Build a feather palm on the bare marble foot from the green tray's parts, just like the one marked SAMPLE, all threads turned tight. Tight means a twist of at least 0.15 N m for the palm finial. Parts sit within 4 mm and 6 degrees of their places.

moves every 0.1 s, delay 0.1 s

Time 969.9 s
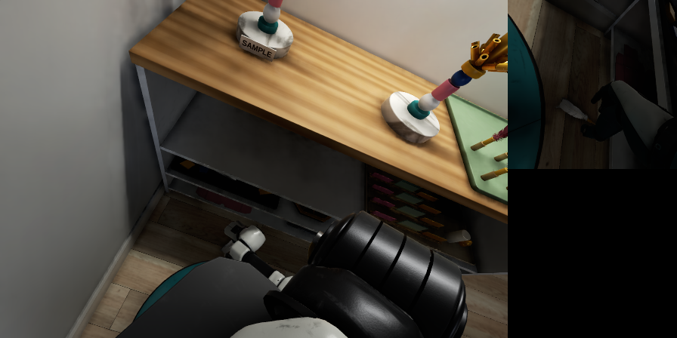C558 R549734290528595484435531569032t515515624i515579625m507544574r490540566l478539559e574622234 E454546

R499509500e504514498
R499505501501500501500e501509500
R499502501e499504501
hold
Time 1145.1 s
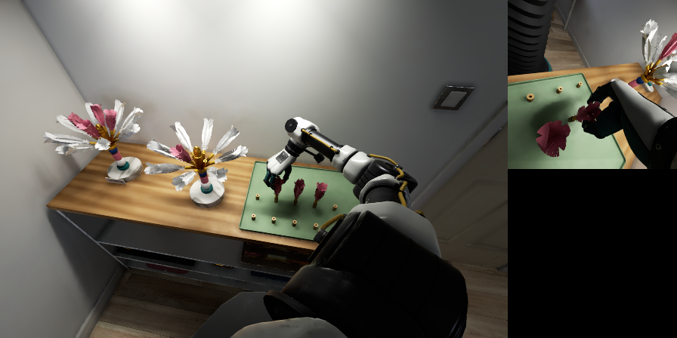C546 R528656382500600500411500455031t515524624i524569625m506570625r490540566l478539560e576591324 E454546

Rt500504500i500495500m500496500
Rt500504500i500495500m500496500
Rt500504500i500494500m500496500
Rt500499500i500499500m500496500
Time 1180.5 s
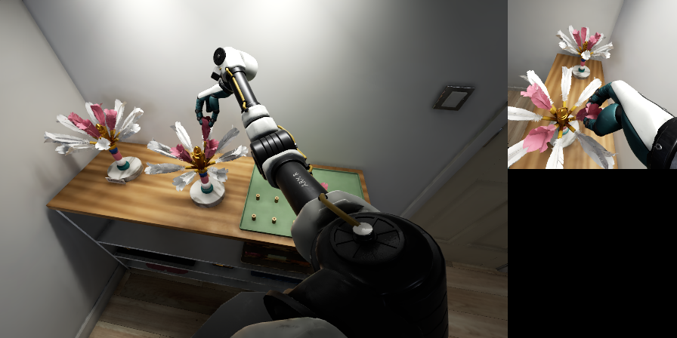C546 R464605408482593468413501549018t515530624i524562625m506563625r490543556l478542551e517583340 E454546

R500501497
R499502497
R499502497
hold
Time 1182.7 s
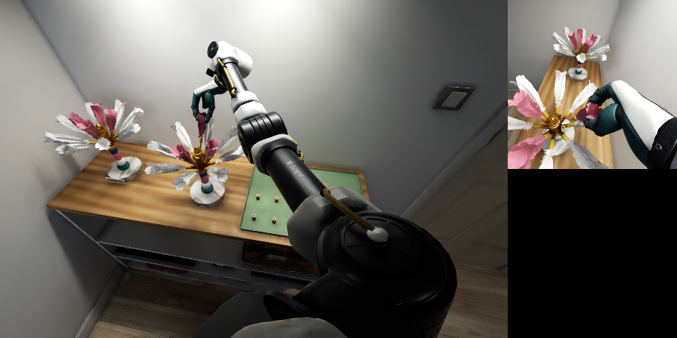C546 R460604413482593468413500550018t515530624i524562625m506563625r490543556l478542551e510571342 E454546

hold
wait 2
R504498495
R507498492
R511499488
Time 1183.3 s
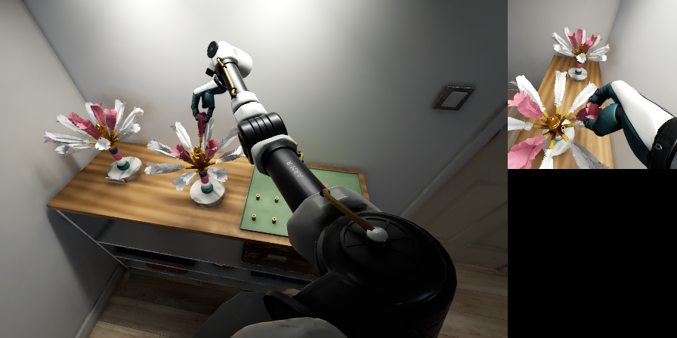C546 R460604413482593469413500549018t515530624i524562625m506563625r490543556l478542551e512575341 E454546

R512499486499499501500
R510499489t502512497m500495498
R505499493
R501499495
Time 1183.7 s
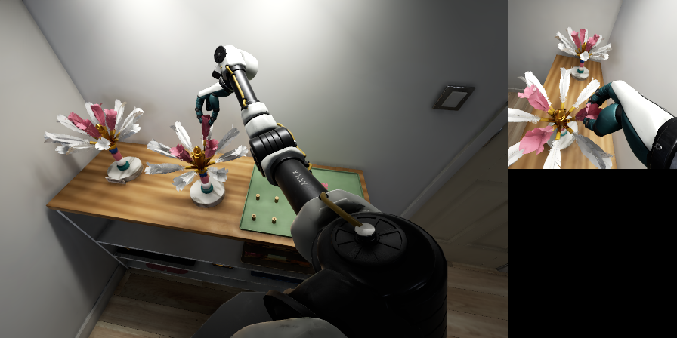C546 R464604409481593468413499549018t515529624i524562625m506563625r490543556l478542551e517582341 E454546

hold
hold
hold
hold
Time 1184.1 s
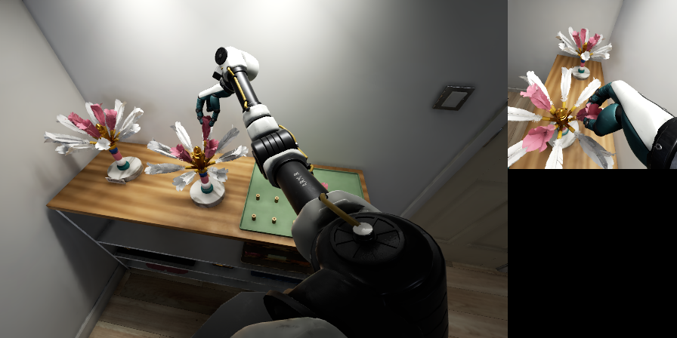C546 R464604409481593467413499549018t515529624i524562625m506562625r490543556l478542551e517582340 E454546

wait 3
R500499498
R501499498500501499500
R501500497
R500501497
R500502497
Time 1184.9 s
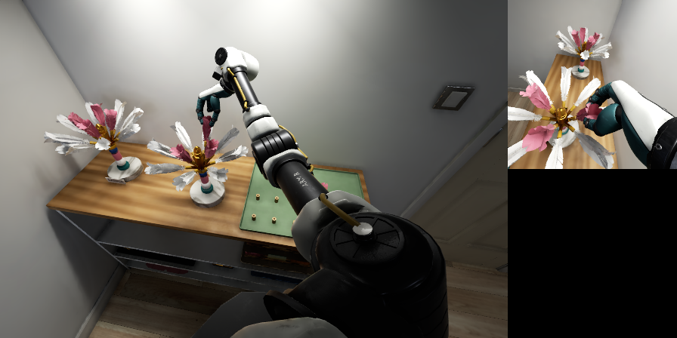C546 R465605408482593467413500550018t515529624i524562625m506562625r490543556l478542551e517583340 E454546

R500501497
R500501497
R499501497
R499501497
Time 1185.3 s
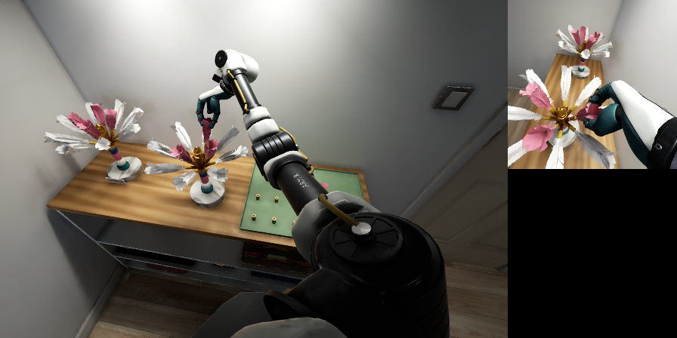C546 R464606408482593468413500550018t515529624i524562625m506562625r490543556l478542551e518584340 E454546

hold
R500498498
hold
hold
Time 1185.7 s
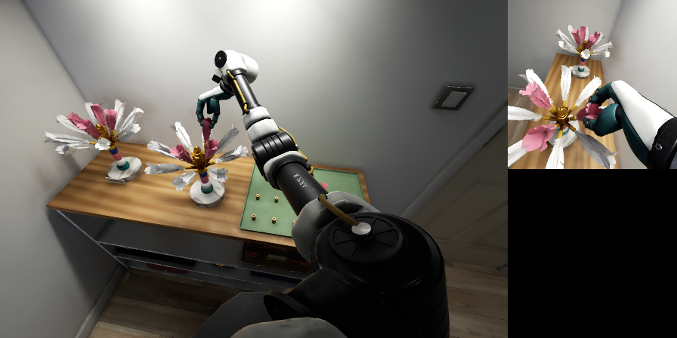C546 R464606408482593467413500550018t515529624i524562625m506562625r490543556l478542551e517583340 E454546

hold
hold
hold
hold
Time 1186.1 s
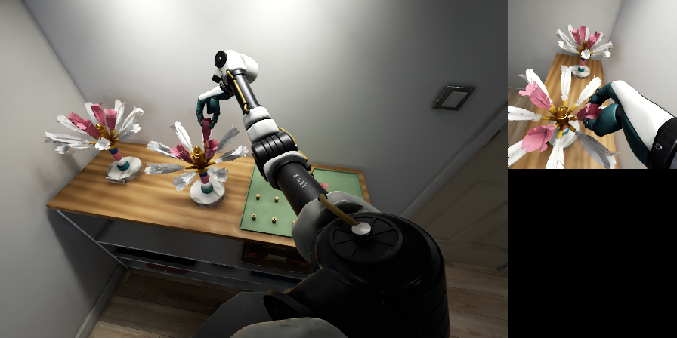C546 R464606408482593468413500550018t515529624i524562625m506562625r490543556l478542551e517583340 E454546

hold
R501497498
R501496498
R502494500
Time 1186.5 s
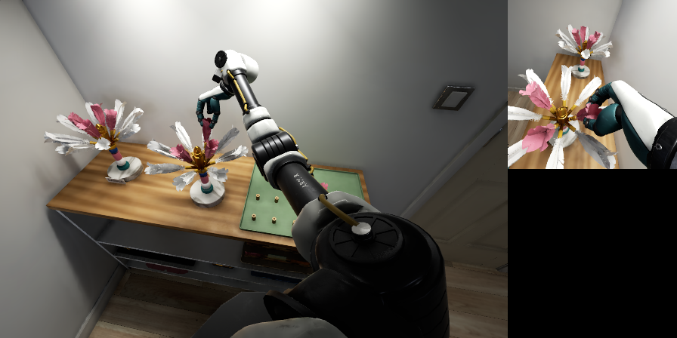C546 R464606408482593467413500550018t515529624i524562625m506562625r490543556l478542551e518583340 E454546

R502493501
R505494503
R508496505
R509499507
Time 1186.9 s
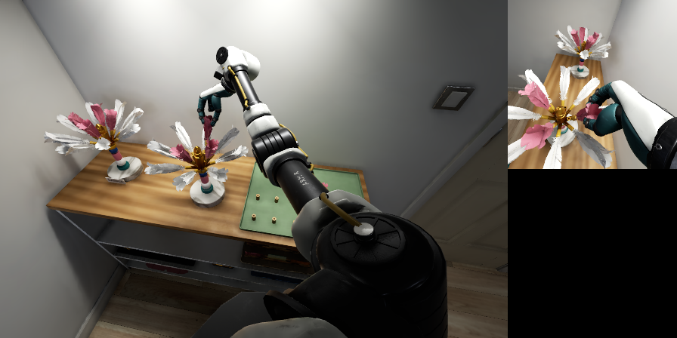C546 R467604411482593467413500550018t515529624i524562625m506562625r490543556l478542551e518580341 E454546

R509500507501500501500
R507500505
R505499502
R503499500
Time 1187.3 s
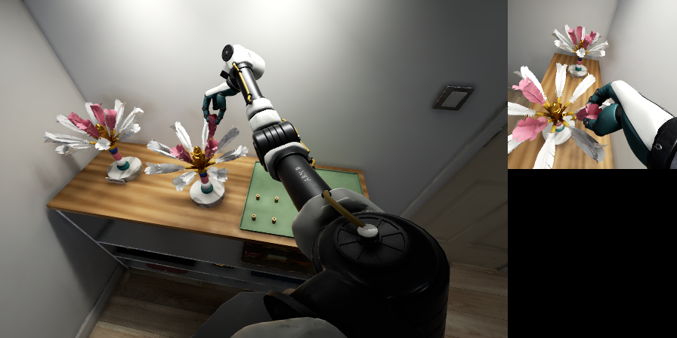C546 R469605413481593468413499549018t515529624i524562625m506562625r490543556l478542551e518577342 E454546

hold
hold
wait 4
R497497494
R493495491500500499500
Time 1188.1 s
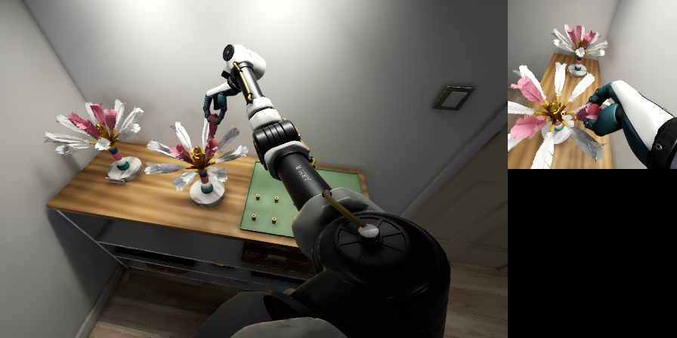C546 R469605414481593468413499550018t515529624i524562625m506562625r490543556l478542551e518577342 E454546

R488494487
R486493486500499499500
R489496488500499499500
R494498492
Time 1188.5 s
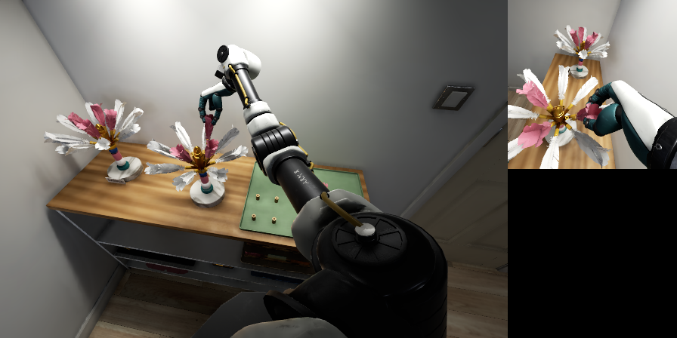C546 R465604409483593468413501549018t515529624i524562625m506562625r490543556l478542551e516581341 E454546

hold
R500498497
hold
hold
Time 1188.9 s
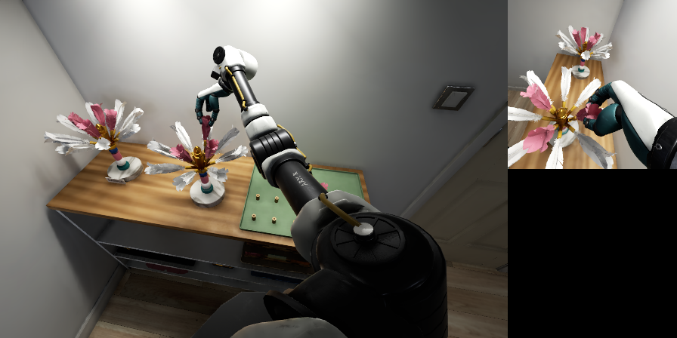C546 R464604408483593468413501549018t515529624i524562625m506562625r490543556l478542551e516582340 E454546

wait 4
R500499498501500500500
R500500498
R499501498
R499501497
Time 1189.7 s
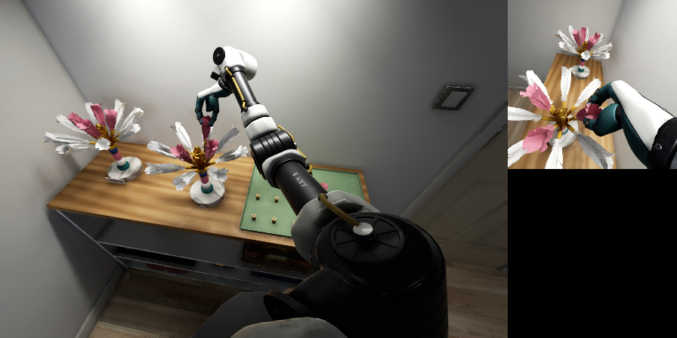C546 R464605408483593469413500549018t515529624i524562625m506562625r490543556l478542551e516582340 E454546

R499501497
R500501497
R500501496
R500501496
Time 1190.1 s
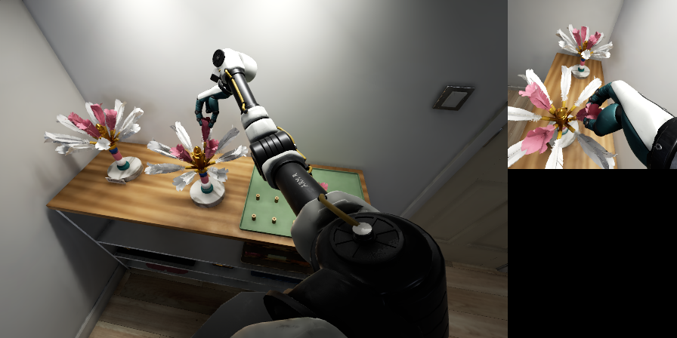C546 R463606408483593468413500549018t515529624i524562625m506562625r490543556l478542551e517584340 E454546

R499501497
hold
hold
hold
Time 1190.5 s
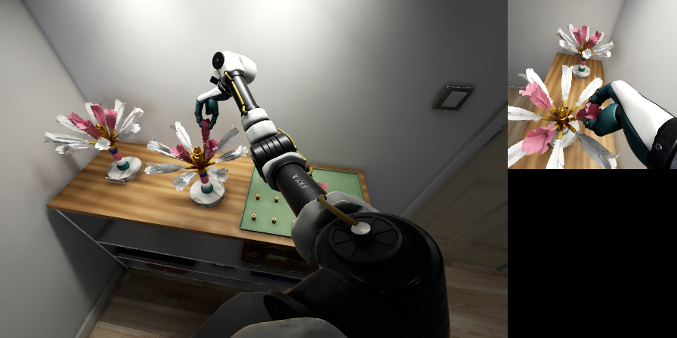C546 R463607408483593469413500549018t515529624i524562625m506562625r490543556l478542551e517584339 E454546

hold
hold
hold
hold
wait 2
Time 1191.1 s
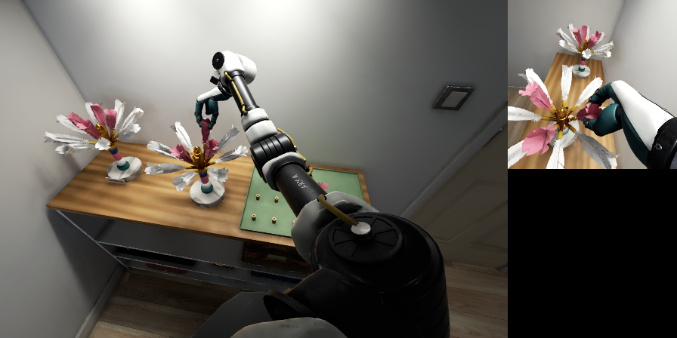C546 R463607408483593469413500549018t515529624i524562625m506562625r490543556l478542551e517584339 E454546

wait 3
R500499497
R500500497
R500502496
R500503496
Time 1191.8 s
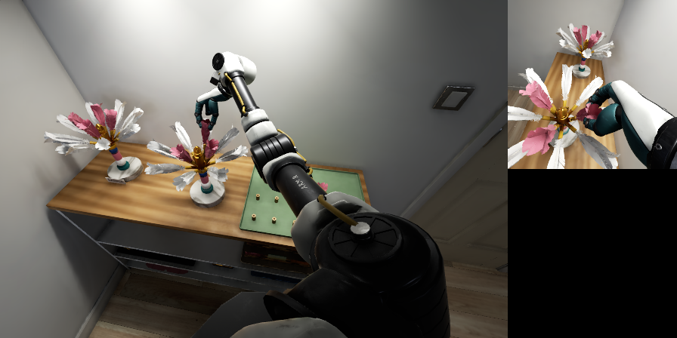C546 R463608407483593468413500549018t515529624i524562625m506562625r490543556l478542551e517585339 E454546

R499503496
R499502497
R499503496
R499503496
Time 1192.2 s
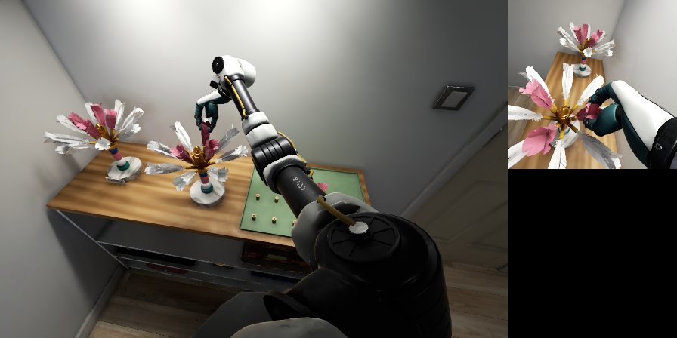C546 R463610407483593469413500549018t515529624i524562625m506562625r490543556l478542551e517587339 E454546

hold
R500499497
R500499498
hold
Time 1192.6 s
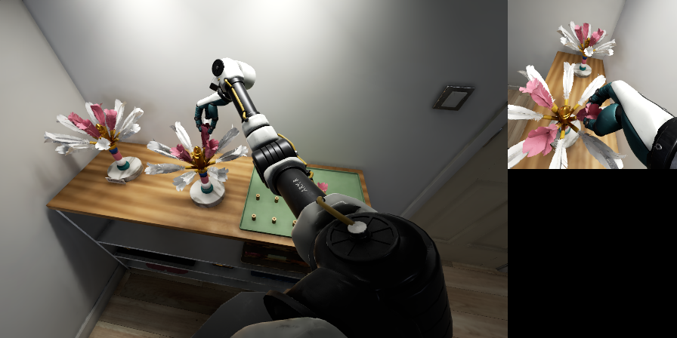C546 R463611406483593469413500549018t515529624i524562625m506562625r490543556l478542551e518587338 E454546

R500498498
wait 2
Rt501507498i499496498m500498499
Rt500501500i500499500m500499500
Rt500498500i500502500m500502500
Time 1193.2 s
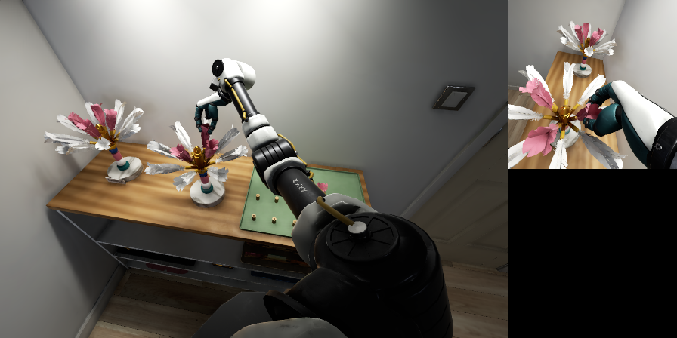C546 R462611406483593469413500549019t515529624i523562625m506563625r490543556l478542551e518587338 E454546

Rt500496500i500504500m500504500
Rt500492500i500511500m500510500r500499502l500499501
Rt500489500i500513500m500512500r500498504l500498504
Rt500493500i500509500r500497505l500499503
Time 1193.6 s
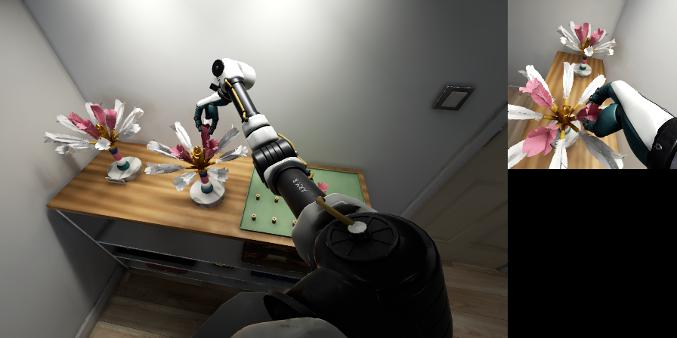C546 R463611406483593469413500549036t515521624i524572625m506572625r490542558l478541552e518587338 E454546

Rm500504500r500499506l501499506
Rl501500503
Rr500500504l500500503
R500496498l500500502
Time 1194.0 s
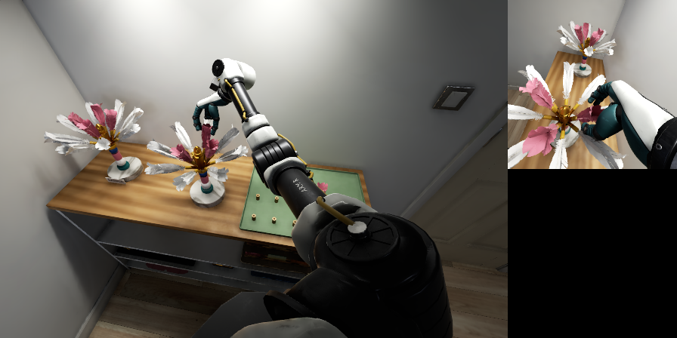C546 R463611406483593469413500549043t515518624i524576625m506576625r490541563l479540557e518587338 E454546

R501493499r500500502
R503488501
R505483503501499500500r500500501l500500501
R509479503502497500500
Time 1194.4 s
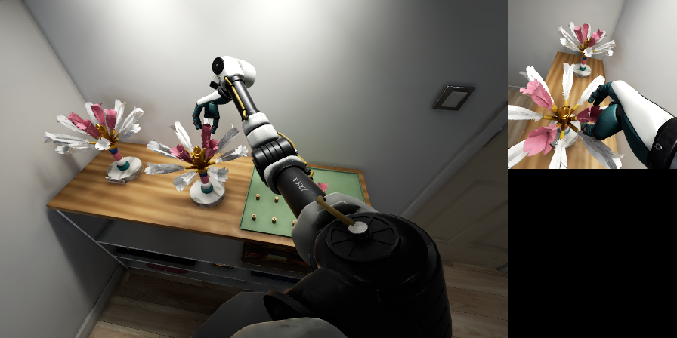C546 R463608407483593469413500549043t515517624i524576625m506576625r490541565l478540558e517585339 E454546

R516478502503493501500l500499501
R525482499504489502500
R532489495505484502500
R538497491505482502500l501500500
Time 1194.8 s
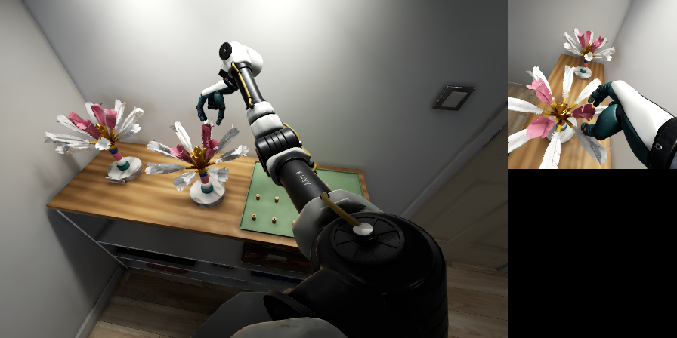C546 R471601408485595471408497538043t515518624i524576625m506576625r490540566l478539559e523581342 E454546

R541503488505481502500
R541509486505481502500
R541513484505481501500
R542515483505481501500
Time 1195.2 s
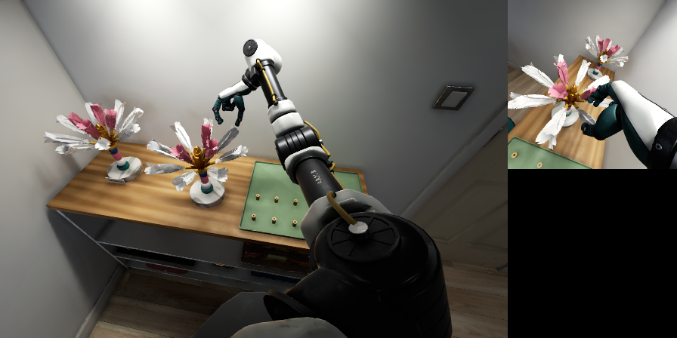C546 R488604404490596475401492511043t515518624i524576625m506576625r490540566l479539559e536583342 E454546

R543517482505480501500
R543518482504480501500
R544519481504481501500
R544519481505481501500
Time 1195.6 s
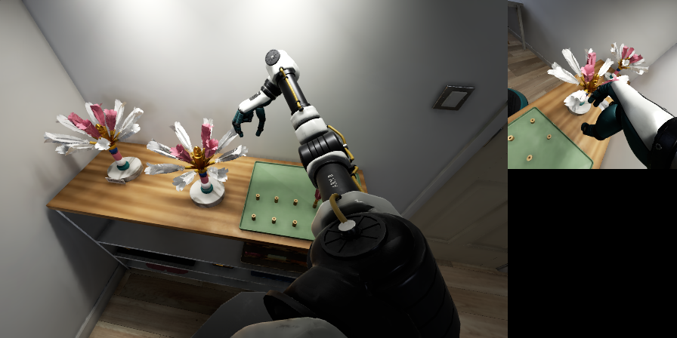C546 R506612398495598480402491482043t515518624i524576625m506576625r490540566l479539559e551584339 E454546

R544520481505481501500
R544520480504481501500
R543520480504480501500
R543520480505480501500
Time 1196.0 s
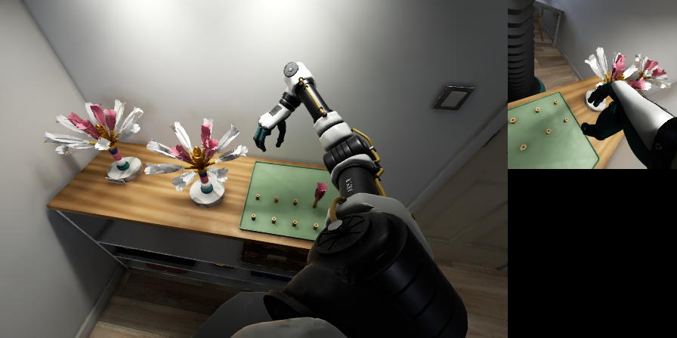C546 R524621391498599486411492455043t515518624i524576625m506576625r490540566l479539559e565583334 E454546

R543520481505481501500
R544519481504481501500
R543519481504480501500
R542519482504480501500
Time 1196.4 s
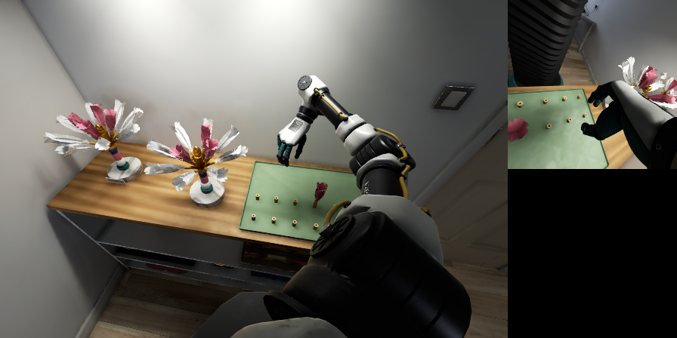C546 R542630384499600492427494432043t515518624i524576625m506576625r490540566l479539559e577578330 E454546

R542520482504480500500
R541519483504481500500
R537517485504483501500
R531513487503485501500
